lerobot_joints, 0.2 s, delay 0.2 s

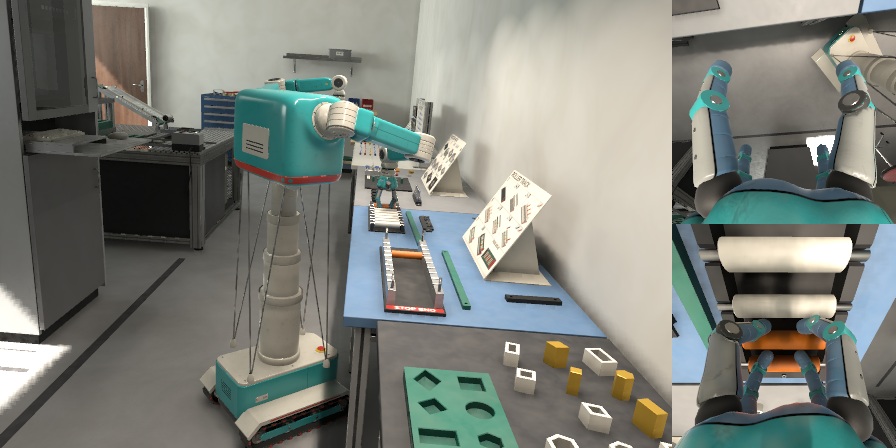R joints 70 29 -80 88 74 -78 -21, 439 -77 38, 0 0 -100, -10 99 0, 42, tips 0 -28 123, 28 0 123, 0 27 123, -28 0 123. L joints 80 72 -62 97 -81 99 -47, 472 338 295, 0 0 -100, 0 -100 0, 126, tips 0 73 123, 73 0 123, 0 -73 123, -73 0 123. Torso joints 480. Base. Camera -1014 -1677 559, 58 77 -27, 81 -59 6
{"right_j1.pos": 70.3, "right_j2.pos": 28.5, "right_j3.pos": -80.4, "right_j4.pos": 88.4, "right_j5.pos": 74.0, "right_j6.pos": -77.8, "right_j7.pos": -21.4, "right_grip.pos": 33, "right_thumb_x.pos": 0.0, "right_thumb_y.pos": -27.7, "right_thumb_z.pos": 123.0, "right_index_x.pos": 27.5, "right_index_y.pos": 0.0, "right_index_z.pos": 123.3, "right_middle_x.pos": 0.0, "right_middle_y.pos": 27.3, "right_middle_z.pos": 123.2, "right_ring_x.pos": -27.7, "right_ring_y.pos": 0.0, "right_ring_z.pos": 123.1, "left_j1.pos": 80.3, "left_j2.pos": 71.7, "left_j3.pos": -61.8, "left_j4.pos": 96.6, "left_j5.pos": -80.8, "left_j6.pos": 98.7, "left_j7.pos": -46.6, "left_grip.pos": 100, "left_thumb_x.pos": 0.0, "left_thumb_y.pos": 72.7, "left_thumb_z.pos": 123.1, "left_index_x.pos": 72.8, "left_index_y.pos": 0.0, "left_index_z.pos": 123.1, "left_middle_x.pos": 0.0, "left_middle_y.pos": -72.8, "left_middle_z.pos": 123.1, "left_ring_x.pos": -72.8, "left_ring_y.pos": 0.0, "left_ring_z.pos": 123.1, "t1.pos": 480.3, "forward.pos": 0.0, "left.pos": 0.0, "turn_left.pos": 0.0}

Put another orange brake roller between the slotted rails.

{"right_j1.pos": 69.7, "right_j2.pos": 28.1, "right_j3.pos": -80.7, "right_j4.pos": 87.8, "right_j5.pos": 73.4, "right_j6.pos": -77.2, "right_j7.pos": -21.6, "right_grip.pos": 14, "right_thumb_x.pos": 0.0, "right_thumb_y.pos": -19.1, "right_thumb_z.pos": 121.1, "right_index_x.pos": 15.5, "right_index_y.pos": 0.0, "right_index_z.pos": 119.9, "right_middle_x.pos": 0.0, "right_middle_y.pos": 16.1, "right_middle_z.pos": 119.9, "right_ring_x.pos": -16.3, "right_ring_y.pos": 0.0, "right_ring_z.pos": 119.8, "left_j1.pos": 80.3, "left_j2.pos": 71.7, "left_j3.pos": -61.8, "left_j4.pos": 96.6, "left_j5.pos": -80.8, "left_j6.pos": 98.7, "left_j7.pos": -46.6, "left_grip.pos": 100, "left_thumb_x.pos": 0.0, "left_thumb_y.pos": 72.7, "left_thumb_z.pos": 123.1, "left_index_x.pos": 72.8, "left_index_y.pos": 0.0, "left_index_z.pos": 123.1, "left_middle_x.pos": 0.0, "left_middle_y.pos": -72.8, "left_middle_z.pos": 123.1, "left_ring_x.pos": -72.8, "left_ring_y.pos": 0.0, "left_ring_z.pos": 123.1, "t1.pos": 480.3, "forward.pos": 0.0, "left.pos": 0.0, "turn_left.pos": 0.0}
